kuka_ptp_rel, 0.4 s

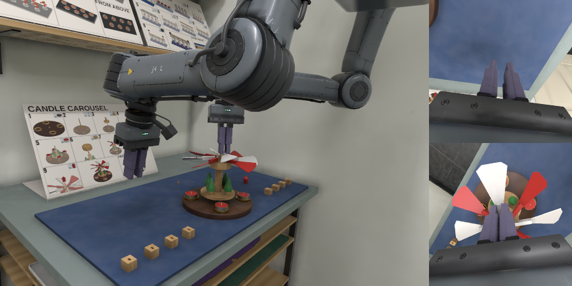R joints 3 -2 -49 95 49 -103 43, 315 29 1039, -12 11 -99, 67 74 0, 7. L joints -1 16 -3 94 -60 -73 66, 419 254 990, 17 0 -98, 0 100 0, 15. Torso joints 718. Base. Camera -136 644 1203, 61 -77 -19, -77 -63 7

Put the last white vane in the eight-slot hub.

R: PTP_REL {A1 0.98, A2 1.02, A3 -1.81, A4 -0.41, A5 -2.55, A6 -0.71, A7 -2.11}
R: GRIP(0.0)
